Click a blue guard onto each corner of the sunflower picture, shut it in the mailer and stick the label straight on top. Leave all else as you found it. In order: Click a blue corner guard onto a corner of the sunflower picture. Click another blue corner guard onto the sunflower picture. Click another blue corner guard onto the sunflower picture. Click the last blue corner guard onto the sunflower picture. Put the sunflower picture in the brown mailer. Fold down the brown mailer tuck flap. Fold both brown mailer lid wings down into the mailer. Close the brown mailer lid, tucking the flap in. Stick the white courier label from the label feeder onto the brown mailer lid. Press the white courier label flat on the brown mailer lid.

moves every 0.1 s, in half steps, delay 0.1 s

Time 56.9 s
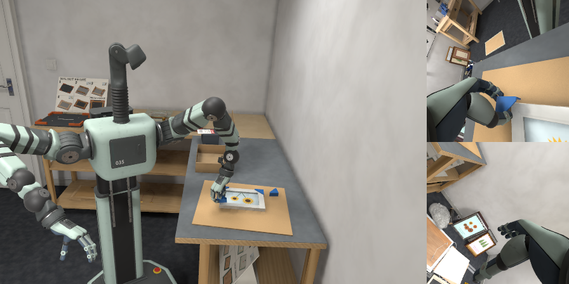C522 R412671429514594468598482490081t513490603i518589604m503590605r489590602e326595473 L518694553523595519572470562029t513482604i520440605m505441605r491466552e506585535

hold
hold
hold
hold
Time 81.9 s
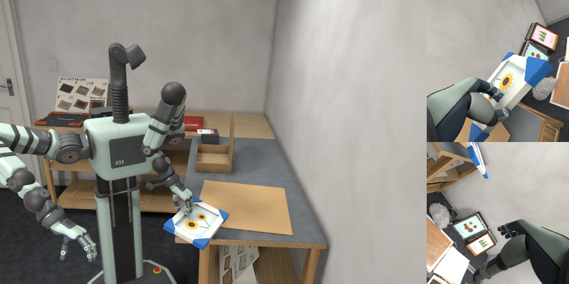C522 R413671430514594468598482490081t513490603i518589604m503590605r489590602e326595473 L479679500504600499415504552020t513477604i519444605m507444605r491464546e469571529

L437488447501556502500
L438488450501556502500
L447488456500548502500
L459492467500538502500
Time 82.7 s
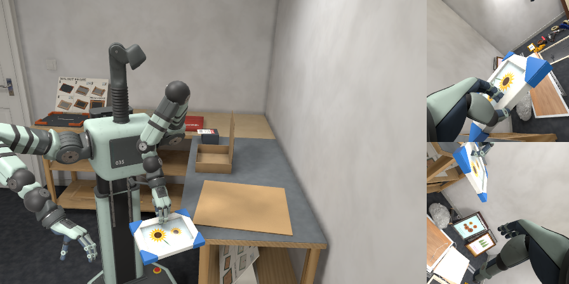C522 R413671430514594468598482490081t513490603i518589604m503590605r489590602e326595473 L463677486501600500449501586020t513477604i520444605m505444605r491464546e473571531

hold
Lt503469487m500516492
hold
hold
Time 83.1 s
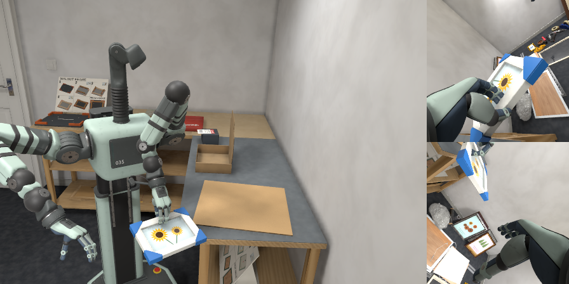C522 R413671430514594468598482490081t513490603i518589604m503590605r489590602e326595473 L463677487501600499449501586020t515478604i520444605m504445605r491464546e473571531

B498501504
L501496502496500499500 B491506514
L501496504 B481512529
Lt501469487 B471518543
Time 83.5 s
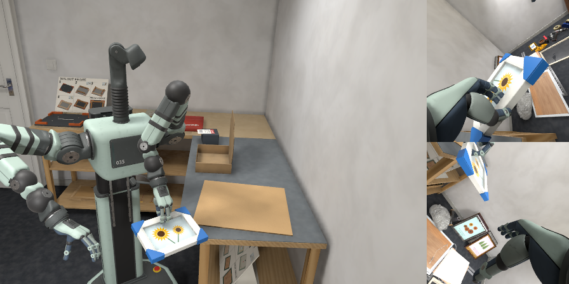C522 R418672433515594469598482494081t513490603i518589604m503590605r489590602e330595474 L466678492501600499445502584020t514478604i521444605m504445605r491464546e474570538

L502494515498500499500 B463523556
B457526565
B452528572
B450529575
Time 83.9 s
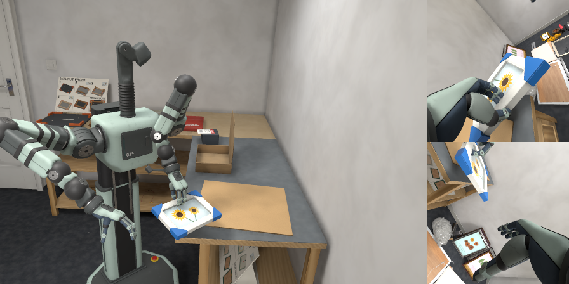C522 R442670459521594472598482512081t513490603i518589604m503590605r489590602e347595482 L478677526501600499431502572020t513478604i521444605m504445605r491464546e477570571

B451529574
B454527570
L500498500 B458524562
B466521552
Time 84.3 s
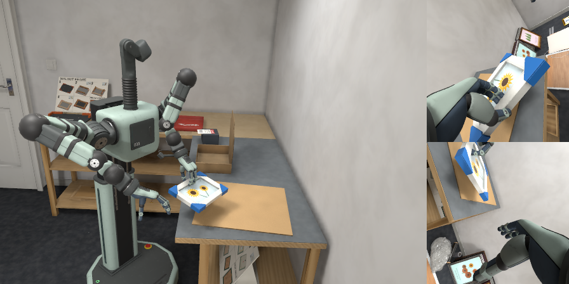C522 R461670491526594477593482531081t513490603i518589604m503590605r489590602e364595494 L483677564502600499418502557020t513478604i521444605m504445605r491464546e474571607

B475516538
B485510523
B494504511
B496507511
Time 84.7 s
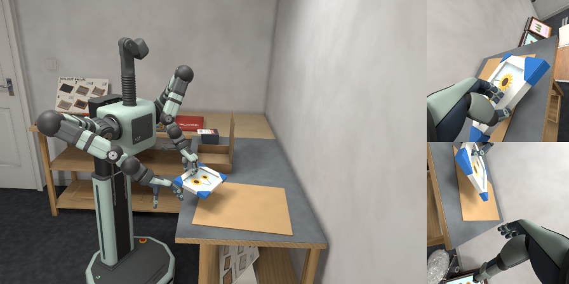C522 R467670505528594479590482539081t513490603i518589604m503590605r489590602e371595500 L483677579502600499413502550020t513478604i521444605m504445605r491464546e471571622

B492515522
B486526538
Lt502470487m501517491 B481535552
B476542562
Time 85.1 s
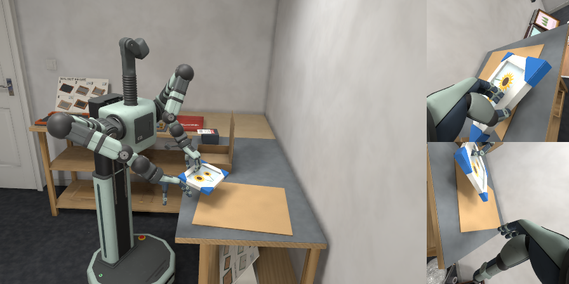C522 R479671522530594482586482548081t513490603i518589604m503590605r489590602e383595509 L487677597502600500409502541020t513478604i521445605m504445605r491464546e470570640

B473547570
B472550574
B471550575
B472548572
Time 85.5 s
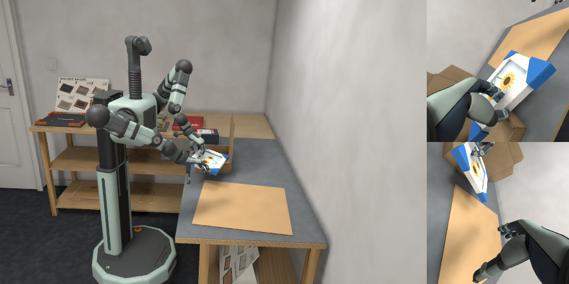C522 R497671566533594489574482565081t513490603i518589604m503590605r489590602e405595532 L489677641502600500402502521020t511477604i521445605m506444605r491464546e463570679

B474544567
B478539558
B482531547
Lt505470488 B488522533
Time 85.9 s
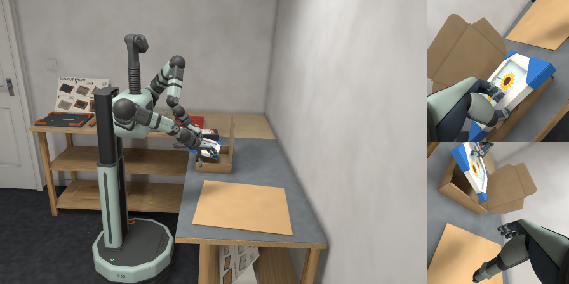C522 R503670604534594494562482577081t513490603i518589604m503590605r489590602e420595554 L483677677502600500400502504020t511477604i521445605m506444605r491464546e451571708

B493512519
hold
hold
hold
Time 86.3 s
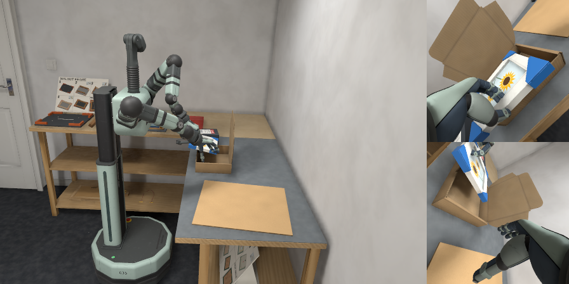C522 R504671610534594496559482579081t513490603i518589604m503590605r489590602e422595558 L481677683502600500400502500020t512478604i521445605m506444605r491464546e449571714

hold
hold
hold
hold
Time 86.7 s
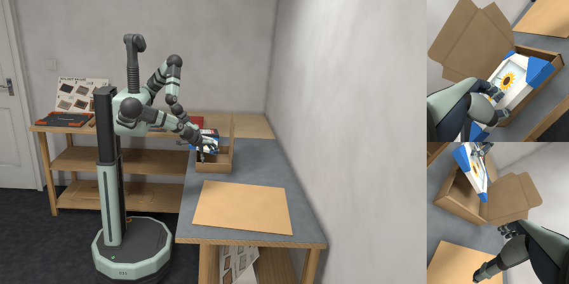C522 R504671610534594496559482579081t513490603i518589604m503590605r489590602e422595558 L481677683502600500400502500020t512478604i521445605m506444605r491464546e448570714

Lt505470487m498518490
hold
hold
E498500
